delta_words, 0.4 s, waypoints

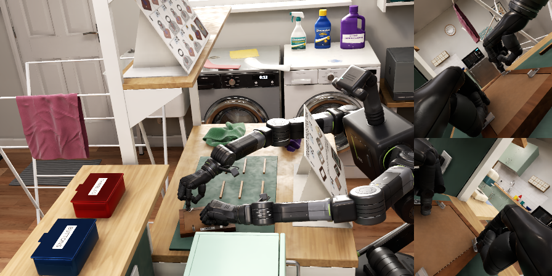R -153 935 1415, -37 88 -30, -71 -48 -52, 0, tips 21 44 81, 17 46 124, 6 43 75, -10 40 66, -23 39 60. L -84 941 1321, -57 78 26, 71 62 -32, 0, tips 21 -44 80, 17 -48 125, 6 -43 74, -10 -40 66, -22 -39 60. Base. Camera 975, -4 43 90, 100 9 0

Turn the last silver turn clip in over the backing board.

R right 10 up 6 near 11 tipaway 0t500501500i500503501m500500500r500500501l500500500 L left 1 down 3 away 1 tipaway 0t499500500i500504499m500500500r500500500l500500500 B500500500
